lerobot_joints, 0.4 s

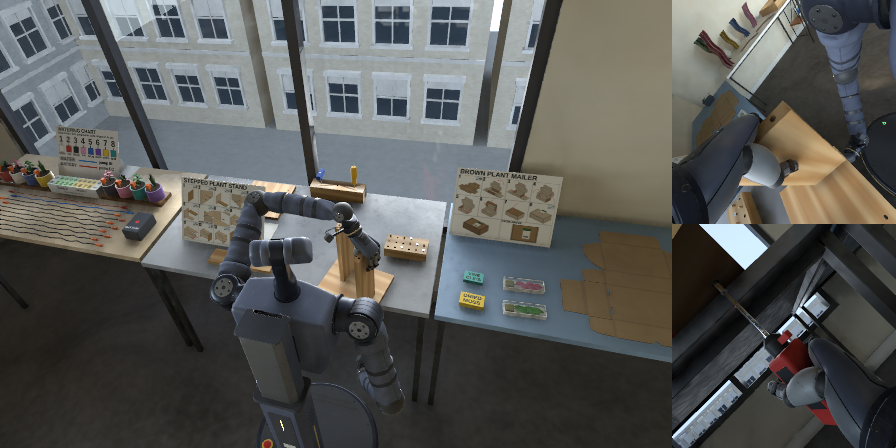R joints -17 20 -38 74 39 60 55, 369 -122 638, 70 71 7, 67 -69 26, 0, tips 23 33 125, 21 47 113, 6 33 95, -8 32 95, -26 44 104. L joints 112 6 -91 97 -53 55 155, 339 -162 1036, 1 1 -100, 36 93 1, 10, tips 19 -30 124, 21 -56 125, 7 -54 125, -13 -52 122, -27 -52 109. Torso joints 608. Base. Camera -691 -459 2225, 69 26 -67, 29 -95 -8
{"right_j1.pos": -17.3, "right_j2.pos": 19.5, "right_j3.pos": -37.8, "right_j4.pos": 74.3, "right_j5.pos": 39.2, "right_j6.pos": 59.7, "right_j7.pos": 54.8, "right_grip.pos": 0, "right_thumb_x.pos": 23.5, "right_thumb_y.pos": 33.2, "right_thumb_z.pos": 124.7, "right_index_x.pos": 20.5, "right_index_y.pos": 46.6, "right_index_z.pos": 112.5, "right_middle_x.pos": 5.5, "right_middle_y.pos": 33.1, "right_middle_z.pos": 94.7, "right_ring_x.pos": -7.9, "right_ring_y.pos": 32.3, "right_ring_z.pos": 94.7, "right_little_x.pos": -26.4, "right_little_y.pos": 43.5, "right_little_z.pos": 104.0, "left_j1.pos": 112.4, "left_j2.pos": 5.6, "left_j3.pos": -91.3, "left_j4.pos": 96.9, "left_j5.pos": -53.5, "left_j6.pos": 54.6, "left_j7.pos": 154.5, "left_grip.pos": 11, "left_thumb_x.pos": 19.3, "left_thumb_y.pos": -29.8, "left_thumb_z.pos": 124.1, "left_index_x.pos": 20.8, "left_index_y.pos": -56.1, "left_index_z.pos": 124.6, "left_middle_x.pos": 7.2, "left_middle_y.pos": -54.3, "left_middle_z.pos": 124.7, "left_ring_x.pos": -12.7, "left_ring_y.pos": -51.6, "left_ring_z.pos": 122.0, "left_little_x.pos": -26.7, "left_little_y.pos": -51.5, "left_little_z.pos": 108.8, "t1.pos": 607.7, "forward.pos": 0.0, "left.pos": 0.0, "turn_left.pos": 0.0}

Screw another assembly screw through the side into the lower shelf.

{"right_j1.pos": -17.5, "right_j2.pos": 20.5, "right_j3.pos": -37.7, "right_j4.pos": 75.8, "right_j5.pos": 39.0, "right_j6.pos": 58.8, "right_j7.pos": 54.4, "right_grip.pos": 0, "right_thumb_x.pos": 20.2, "right_thumb_y.pos": 53.7, "right_thumb_z.pos": 119.3, "right_index_x.pos": 19.4, "right_index_y.pos": 32.9, "right_index_z.pos": 104.2, "right_middle_x.pos": 6.1, "right_middle_y.pos": 26.0, "right_middle_z.pos": 77.7, "right_ring_x.pos": -5.9, "right_ring_y.pos": 25.0, "right_ring_z.pos": 84.7, "right_little_x.pos": -16.8, "right_little_y.pos": 35.7, "right_little_z.pos": 98.3, "left_j1.pos": 110.4, "left_j2.pos": 5.8, "left_j3.pos": -92.9, "left_j4.pos": 97.9, "left_j5.pos": -54.8, "left_j6.pos": 52.9, "left_j7.pos": 153.9, "left_grip.pos": 0, "left_thumb_x.pos": 23.9, "left_thumb_y.pos": -83.1, "left_thumb_z.pos": 89.1, "left_index_x.pos": 19.4, "left_index_y.pos": -28.8, "left_index_z.pos": 109.1, "left_middle_x.pos": 4.8, "left_middle_y.pos": -40.1, "left_middle_z.pos": 117.0, "left_ring_x.pos": -11.8, "left_ring_y.pos": -46.8, "left_ring_z.pos": 119.9, "left_little_x.pos": -26.6, "left_little_y.pos": -51.5, "left_little_z.pos": 108.9, "t1.pos": 606.7, "forward.pos": 0.0, "left.pos": 0.0, "turn_left.pos": 0.0}
